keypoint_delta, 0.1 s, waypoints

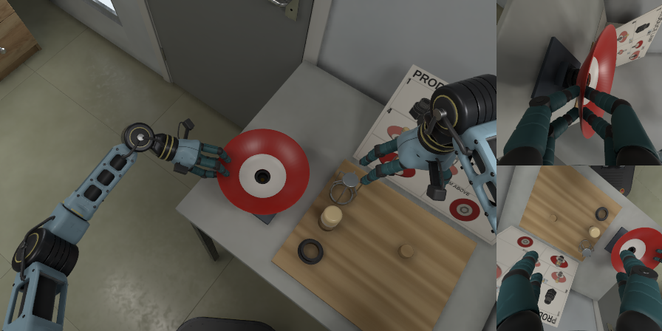R 275 624 256, 0 100 0, -100 0 7, 112, tips 19 -66 131, 19 66 131, -19 66 131, -19 -66 131. L -65 859 367, 85 51 -11, 51 -86 -5, 0, tips 18 8 129, 19 -5 130, -19 -5 130, -19 8 131. Base. Camera 981, 0 92 40, 100 1 0

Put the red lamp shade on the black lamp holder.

R500500500500500500500500500 L499513500502495500502495501t500474482i500540464m500539465r500458462 B500500500
